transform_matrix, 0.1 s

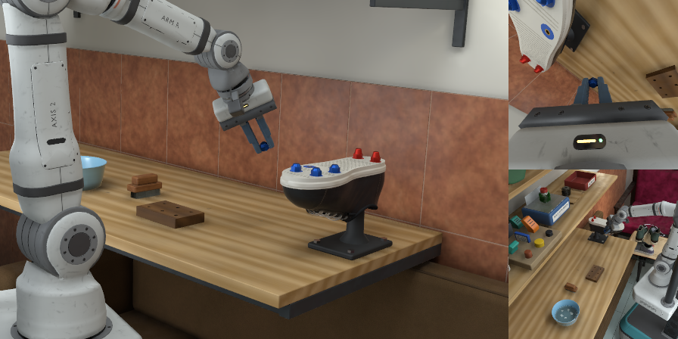R 492 79 203, 55 11 -83, -76 49 -44, 16. Base. Camera -330 -1206 478, 52 83 -21, 85 -52 4
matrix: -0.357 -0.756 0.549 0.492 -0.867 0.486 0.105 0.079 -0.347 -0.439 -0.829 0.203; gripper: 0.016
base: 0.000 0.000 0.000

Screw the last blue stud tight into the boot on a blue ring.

matrix: -0.302 -0.829 0.471 0.503 -0.926 0.372 0.061 0.055 -0.225 -0.418 -0.880 0.210; gripper: 0.000
base: 0.000 0.000 -0.001
